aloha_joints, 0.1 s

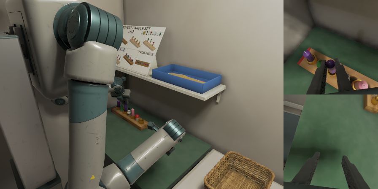R joints -20 8 11 124 40 -96 -92, 336 -213 97, 18 47 -87, 98 1 21, 59. L joints 6 23 -30 112 -13 -91 68, 543 295 121, 49 36 -79, 59 -81 0, 21. Torso joints 915. Base. Camera -149 -649 705, 61 68 -41, 74 -67 0
[0.099, 0.394, -0.529, 1.956, -0.224, -1.589, 1.181, 0.16, -0.344, 0.133, 0.183, 2.172, 0.696, -1.669, -1.610, 0.46, 0.915, 0.000, 0.000, 0.000]

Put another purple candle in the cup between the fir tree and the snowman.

[0.096, 0.394, -0.529, 1.952, -0.226, -1.584, 1.184, 0.12, -0.345, 0.132, 0.183, 2.172, 0.697, -1.668, -1.610, 0.46, 0.915, 0.000, 0.000, 0.000]
